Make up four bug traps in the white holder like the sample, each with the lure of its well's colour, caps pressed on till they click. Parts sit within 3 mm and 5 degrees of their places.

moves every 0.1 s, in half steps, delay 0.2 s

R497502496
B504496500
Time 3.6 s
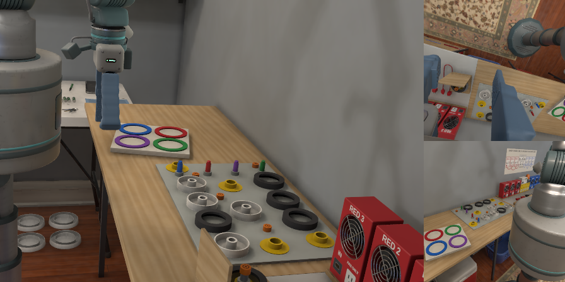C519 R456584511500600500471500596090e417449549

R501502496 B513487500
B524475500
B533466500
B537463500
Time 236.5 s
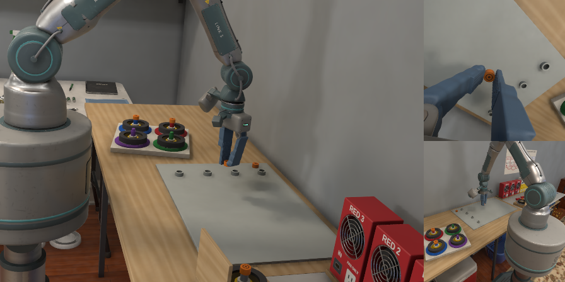C519 R522641620500600499435501576020e470498601

R442500604
R442500604
R440502604
R441502602
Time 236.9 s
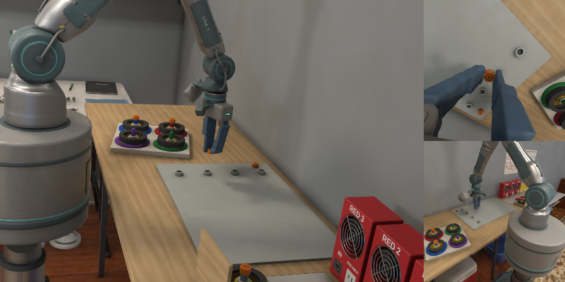C519 R510641641500600499435501576020e463497613

R442502604
R442500604
R440500604
R441500602
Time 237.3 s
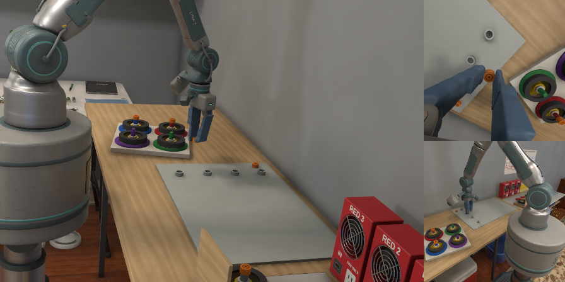C519 R498641662500600499435501576020e456497625

R441502602
R446502597
R452502583
R468504553
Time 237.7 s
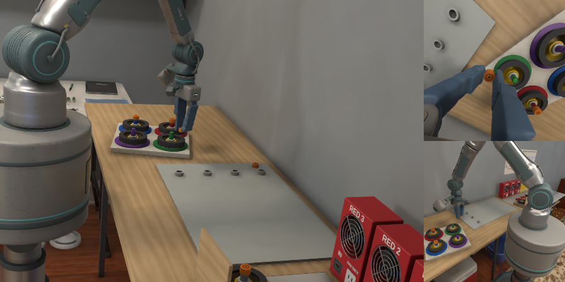C519 R486641683500600499435501576020e449500636

R485506526
R497506505
hold
hold
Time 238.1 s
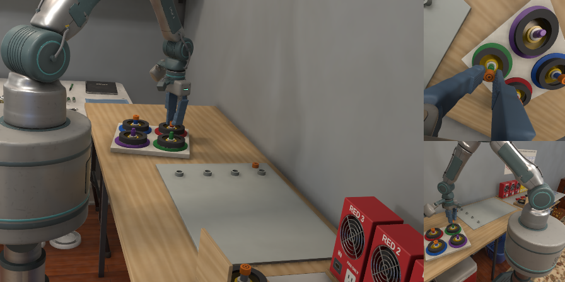C519 R480642693500600499435501576020e446501640

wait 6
R497510495
R496522493
R496526493
R499522494
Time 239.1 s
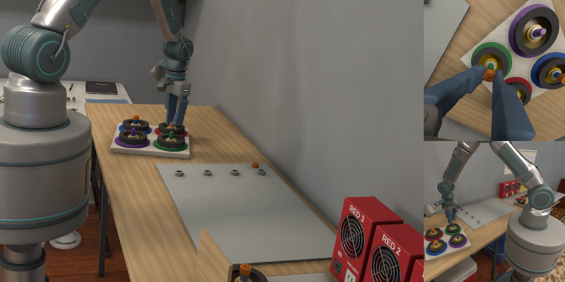C519 R480644692500600500435500576020e447502640

R499516496
R499512496
R499510496
R499510496
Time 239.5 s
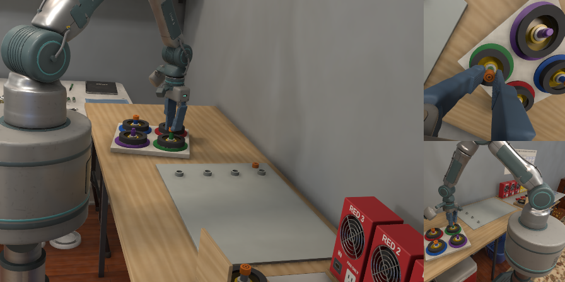C519 R480647692500600500435500576020e448504642

R499512496
R499514496
hold
hold
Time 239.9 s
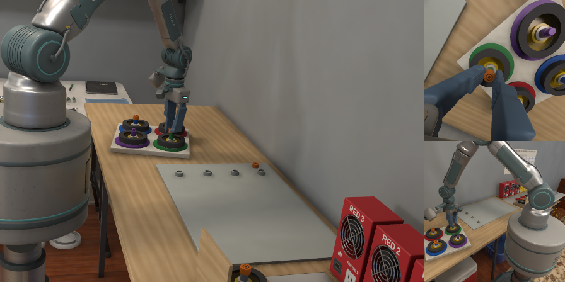C519 R480649692500600500435500576020e449506643

hold
R499508496
R499510496
R499512496
R499516496
R497518495
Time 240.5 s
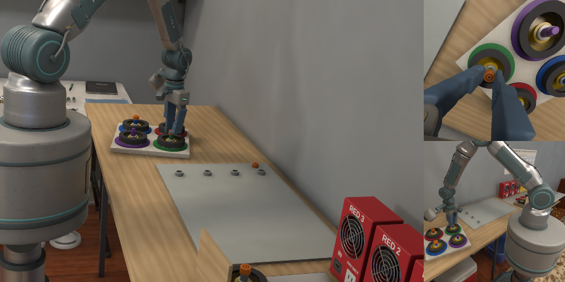C519 R480649692500600500435500576020e449506643

R499518494
hold
hold
R499508494
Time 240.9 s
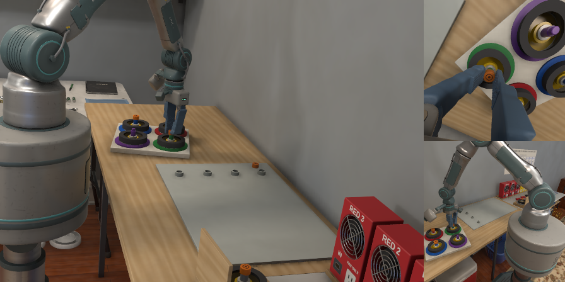C519 R480650692500600500435500576020e449506643

R499500494
R499492494
R499484494
R499478494
R499480494
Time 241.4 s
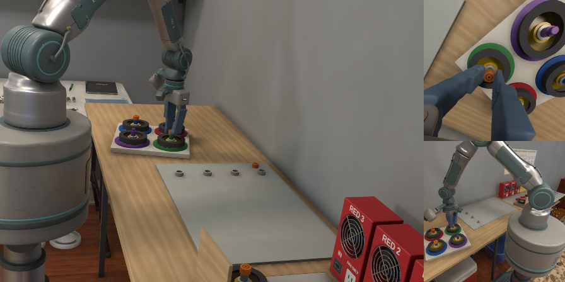C519 R480649692500600500435500576020e448505642

R499488494
hold
hold
hold
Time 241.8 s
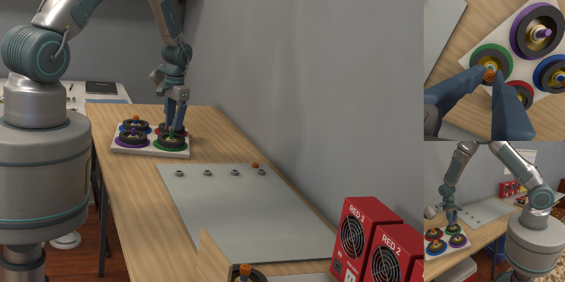C519 R480645692500600500435500576020e447503641

hold
R499508496
R499514496
R499518496
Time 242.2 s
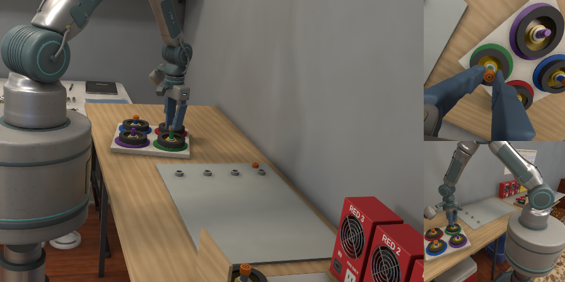C519 R480646692500600500435500576020e447503641

R501516496
R499514496
R499510496
R499506496
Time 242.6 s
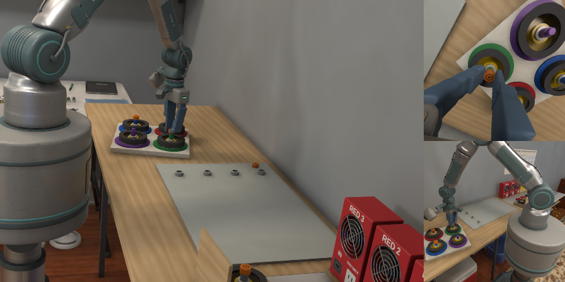C519 R480649692500600500435500576020e448505642

hold
hold
R498502498500500500511
R496502499
hold
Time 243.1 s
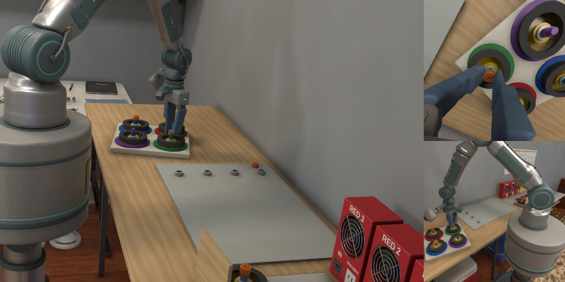C519 R480649692500600500435500576020e448506643

R498500498
hold
hold
hold
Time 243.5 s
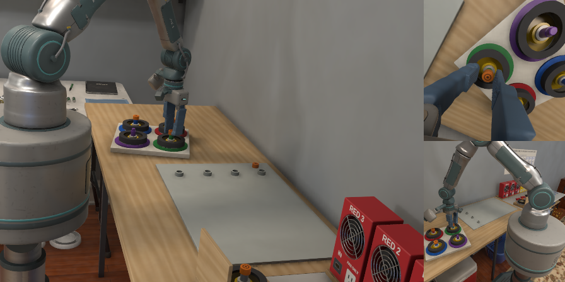C519 R479649693500600500435500576031e448506643

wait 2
R499478496
R499454496
R501440496
R507446494500498502500
R536456487500494502500
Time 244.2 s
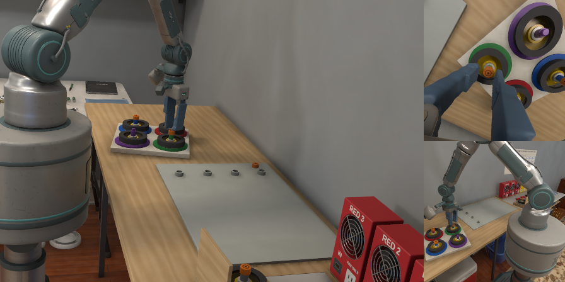C519 R480642693500600500435500576031e446501640

R569464476500488500500
R595478466500484500500
R605488462500484500500
R608498461500484500500
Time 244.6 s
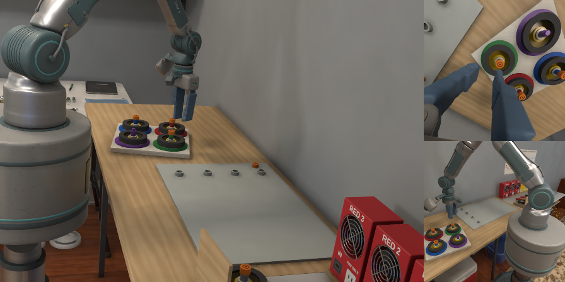C519 R494634688500600500429500570031e450499634

R608500461500482500500
R609500463500482500500
R609500463500482498500
R608502461500482498500
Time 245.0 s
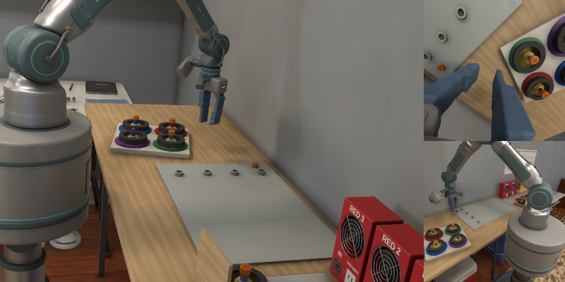C519 R516634682499600501421499561031e461505630

R608504461500482498500
R608510461500482498500
R603520465500482498500
R586540470500486498500
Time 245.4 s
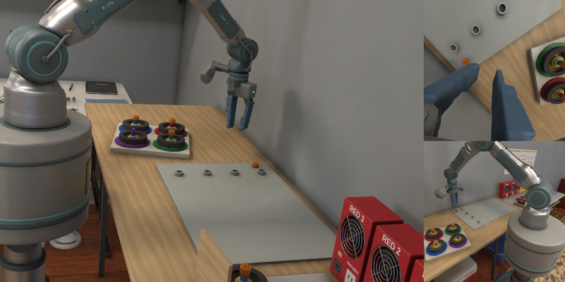C519 R535635676499600500415499552031e472515626

R563562477500490498500
R534580485
R511582492
R498562498
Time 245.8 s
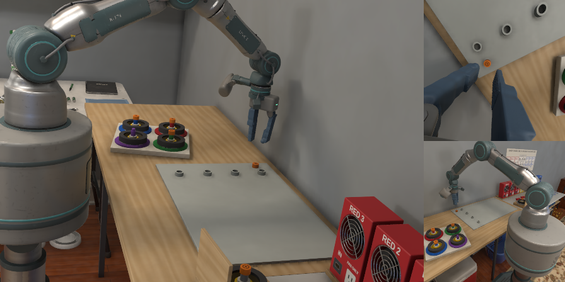C519 R550645671499600500411499545031e482529626

R496536499
R498514498
hold
hold
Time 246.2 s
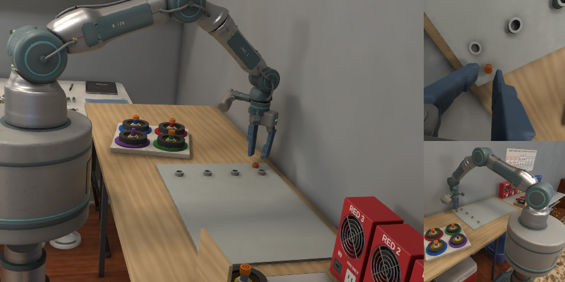C519 R549654671500600500411500545031e484534627

hold
hold
hold
R497500496
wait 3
R497512496
R497524496
R499534496
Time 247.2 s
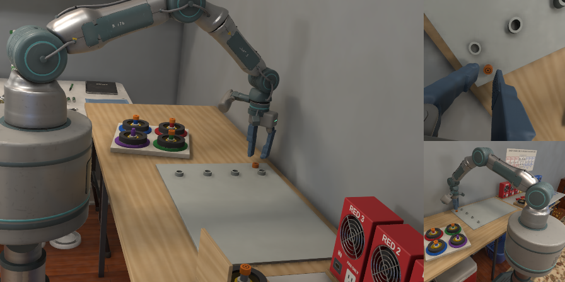C519 R549655671500600500411500545031e484534627

R502532498
R502528498
R499522496
R499516496
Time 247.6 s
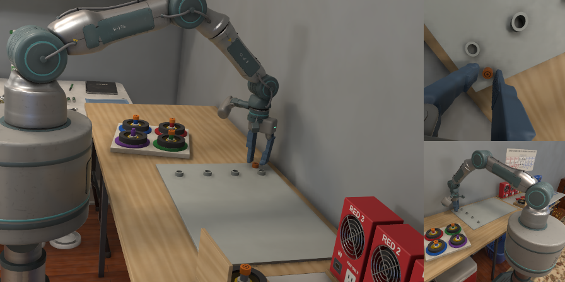C519 R550661671500600500411500545031e485538628

R499508496
hold
hold
R497500496500498500469
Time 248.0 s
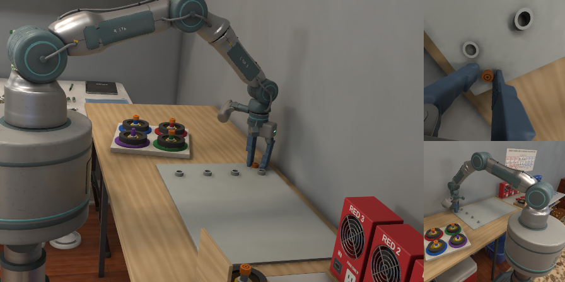C519 R550663671500600500411500545031e485540628

hold
hold
hold
hold
hold
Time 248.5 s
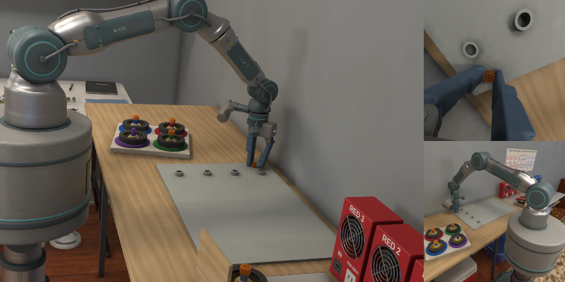C519 R550663671500600500410500545020e485540628

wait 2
R498478498
R498450498
R496418499
R485408497500502502500
R456418505500506502500
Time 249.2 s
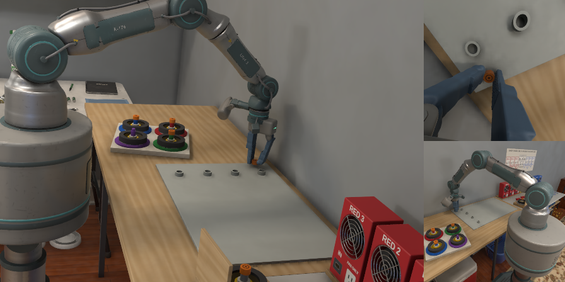C519 R550657672500600500411500545020e483534627

R423442512500510502500
R395468517500510500500
R388484519500512500500
R384496520500512502500
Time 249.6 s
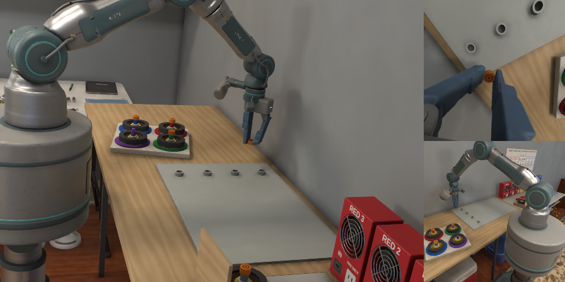C519 R539642673500600500413500549020e474518627

R386500519501512504500
R384500520500512502500
R384500520500514502500
R384500520500514502500
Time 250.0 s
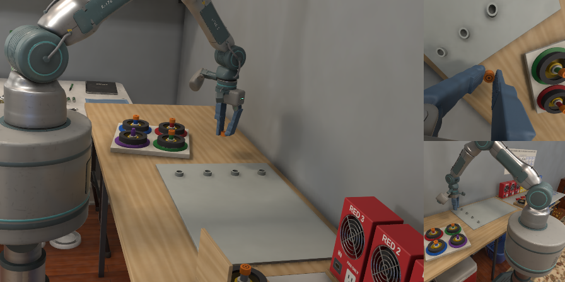C519 R517641678500600500417500556020e463507630

R386500519500512502500
R386500519500512502500
R384502520500512502500
R384502520502512502500
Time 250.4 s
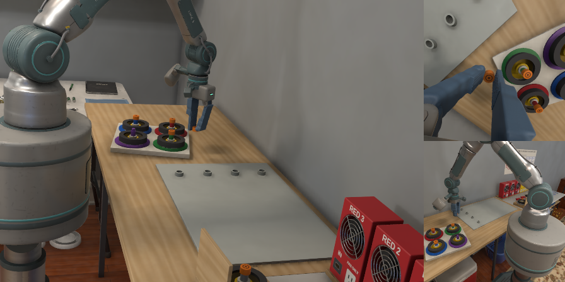C519 R493640682501600500423501564020e451500634

R384502520502512502500
R386500519500512502500
R388500519500512502500
R393500518500512502500
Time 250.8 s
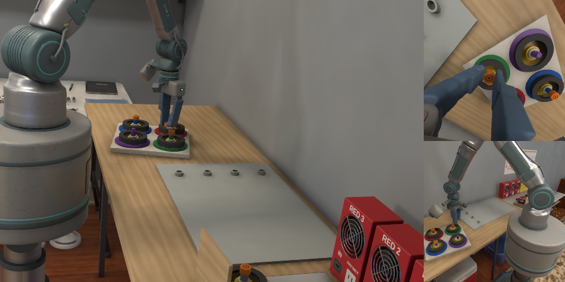C519 R470641686501600500429501570020e439495637

R407502515502510502500
R441506510500506502500
R472510504500504502500
R494508499
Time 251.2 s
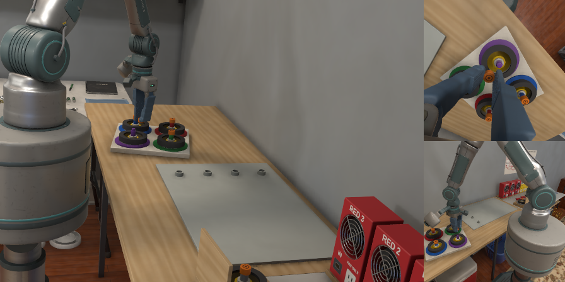C519 R450641690501600500434501575020e430493640

hold
hold
hold
hold
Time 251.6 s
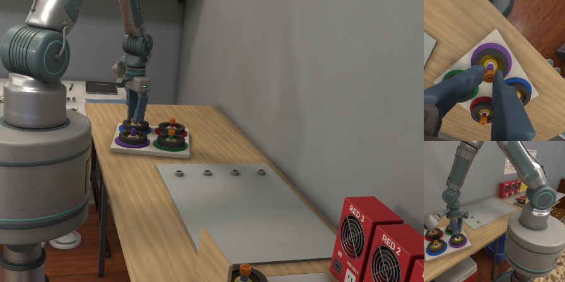C519 R448642690500600500435500576020e429494641

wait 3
R502502498
hold
hold
R499500496
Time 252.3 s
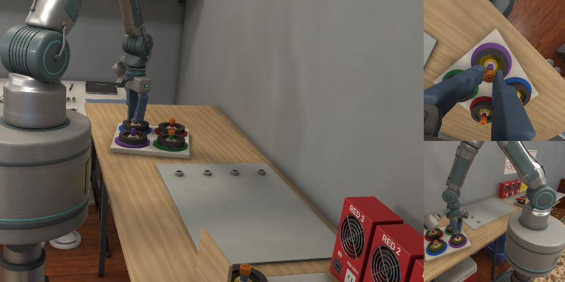C519 R449642691500600500435500576020e430494641

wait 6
R497512495
R496522493
R496528493
R499522494
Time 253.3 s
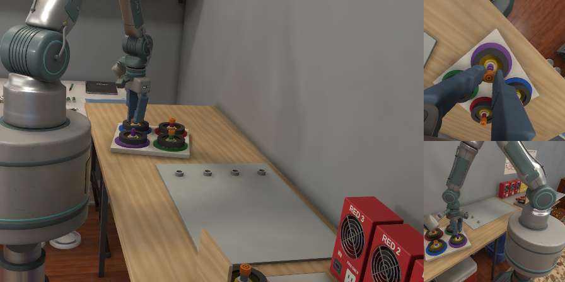C519 R448644690500600500435500576020e430495642

R499518496
R499512496
R499510496
R499510496
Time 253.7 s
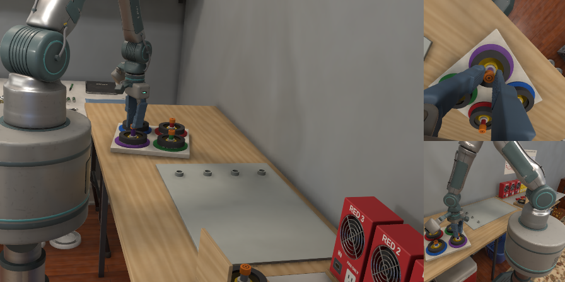C519 R448648690500600500435500576020e431497644

R499512496
R500510498
hold
hold
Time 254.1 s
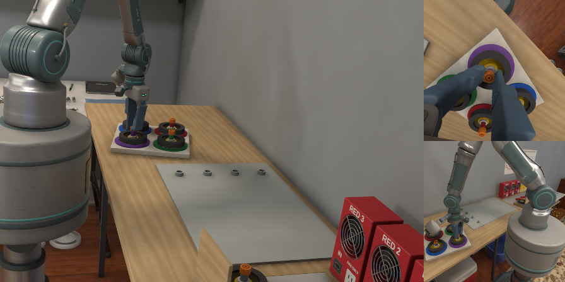C519 R448649690500600500435500576020e431498645

hold
R499508496
R499512496
R499514494
R499514494
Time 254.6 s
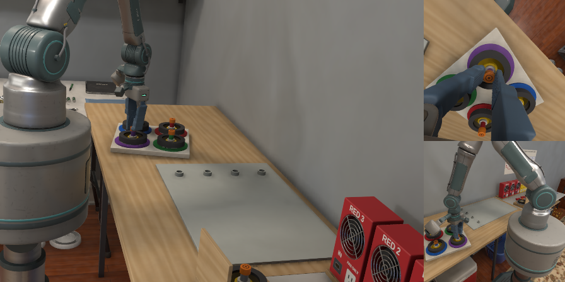C519 R448649690500600500435500576020e431499645

R501516494
R501518494
hold
hold
R499510494
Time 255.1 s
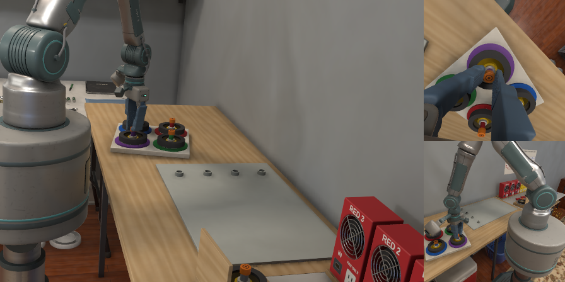C519 R448649690500600500435500576020e432499646

R499500494
R499492494
R501484494
R501478494
R499480494
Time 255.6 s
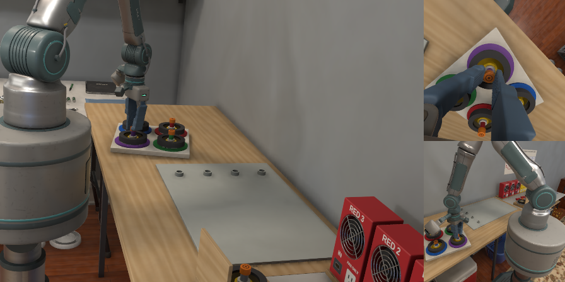C519 R448647690500600500435500576020e431498644

R499488496
hold
hold
hold
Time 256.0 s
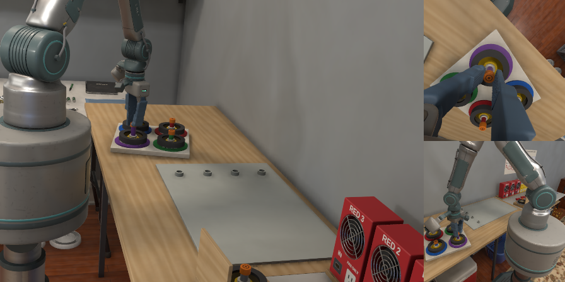C519 R448645690500600500435500576020e430496643

hold
R499508496
R501514496
R501518496
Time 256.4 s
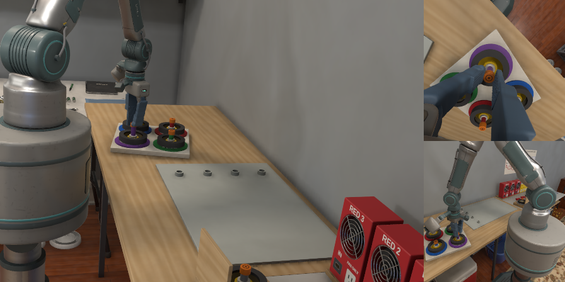C519 R448646690500600500435500576020e430496643

R501516496
R501514496
R501512496
hold
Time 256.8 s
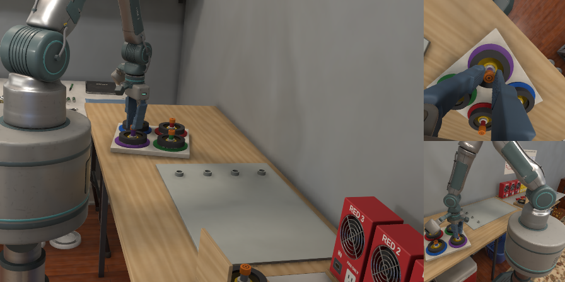C519 R448649690500600500435500576020e431498645

hold
hold
R498502498500500500511
R496502499
hold
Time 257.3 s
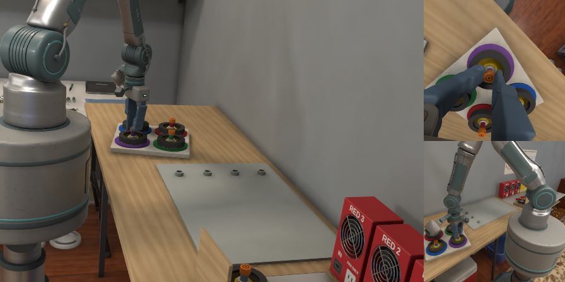C519 R448649690500600500435500576020e432498645

R498500498
hold
hold
hold
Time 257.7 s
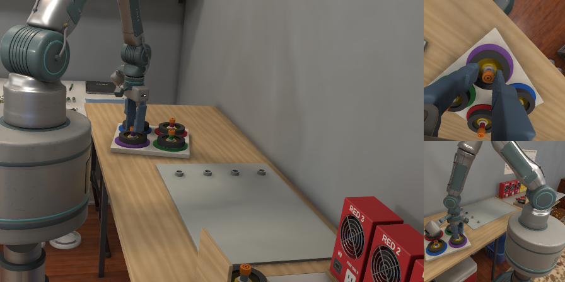C519 R447649690500600500436500576031e431499645

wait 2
R499478496
R499456496
R499442496
R499442496500498500539
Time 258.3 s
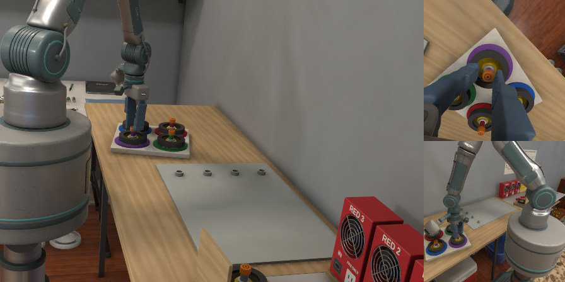C519 R447645690500600500435500576031e430496643

R500426498
R499410496
R495406485
R490420469
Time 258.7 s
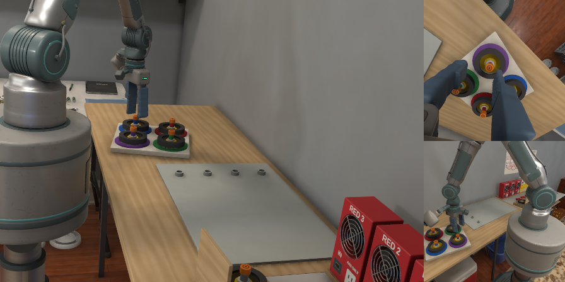C519 R447630690500600500435500576070e426487633

R482450451
R476480442
R480498451
R488502470
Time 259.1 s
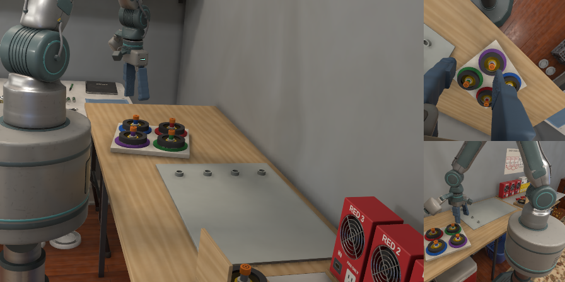C519 R444619682500600500435500576070e420479621

R495502487
hold
hold
hold
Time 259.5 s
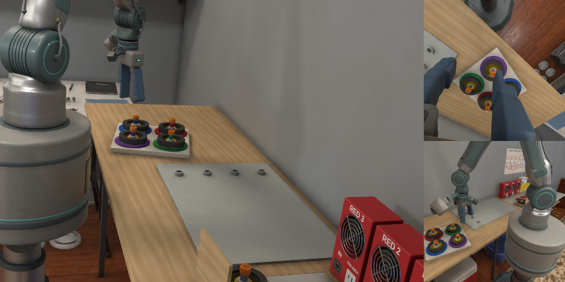C519 R443619679500600500435500576070e419478620

R501500496
hold
hold
hold
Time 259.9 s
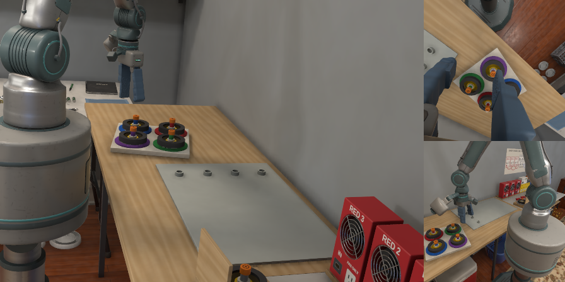C519 R443619679500600500435500576070e420478620

hold
hold
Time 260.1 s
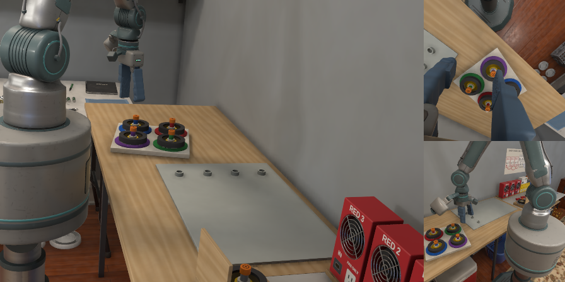C519 R443619679500600500435500576070e420478620

hold
hold
hold
hold
R499500496
done
